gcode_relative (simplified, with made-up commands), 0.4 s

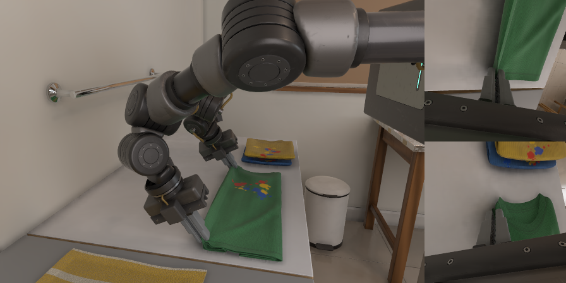R 493 -220 30, -44 -42 -79, -89 9 45, 4. L 541 175 30, -46 -19 -87, -89 11 45, 4. Camera 471 714 384, 9 -95 -29, -100 -9 1

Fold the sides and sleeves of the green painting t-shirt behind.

T1 G91 G1 X4.6 Y-0.6 Z-6.8 A0.0 B0.0 C0.0 S2.8
T2 G91 G1 X2.9 Y0.0 Z-6.8 A0.0 B0.0 C0.0 S2.9
